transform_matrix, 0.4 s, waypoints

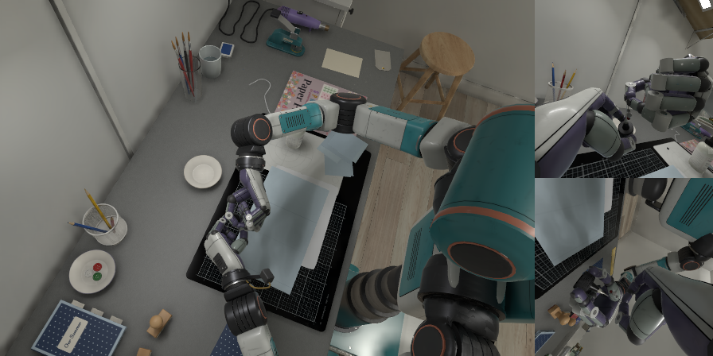R 466 83 199, 30 90 -32, -95 26 -17, 0, tips 18 41 104, 20 52 102, 6 32 73, -8 29 66, -17 31 59. L 481 42 140, 4 -92 -39, -96 8 -26, 7, tips 16 -28 121, 15 -66 123, 7 -33 75, -8 -29 68, -17 -31 61. Camera 393 306 945, 6 -44 -89, -93 -34 11
right matrix: 0.070 -0.951 0.302 0.466 -0.351 0.260 0.900 0.083 -0.934 -0.169 -0.315 0.199; gripper: 0.000; thumb: 0.018 0.041 0.104; index: 0.020 0.052 0.102; middle: 0.006 0.032 0.073; ring: -0.008 0.029 0.066; little: -0.017 0.031 0.059
left matrix: -0.272 -0.962 0.035 0.481 -0.385 0.075 -0.920 0.042 0.882 -0.264 -0.391 0.140; gripper: 0.007; thumb: 0.016 -0.028 0.121; index: 0.015 -0.066 0.123; middle: 0.007 -0.033 0.075; ring: -0.008 -0.029 0.068; little: -0.017 -0.031 0.061

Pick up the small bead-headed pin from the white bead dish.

right matrix: 0.070 -0.951 0.302 0.467 -0.351 0.260 0.900 0.082 -0.934 -0.169 -0.315 0.198; thumb: 0.018 0.043 0.102; index: 0.021 0.048 0.099; middle: 0.006 0.032 0.074; ring: -0.008 0.030 0.065; little: -0.016 0.031 0.060
left matrix: -0.272 -0.962 0.035 0.482 -0.385 0.076 -0.920 0.042 0.882 -0.264 -0.391 0.139; gripper: 0.000; thumb: 0.017 -0.032 0.121; index: 0.016 -0.060 0.122; ring: -0.008 -0.029 0.066; little: -0.016 -0.031 0.062
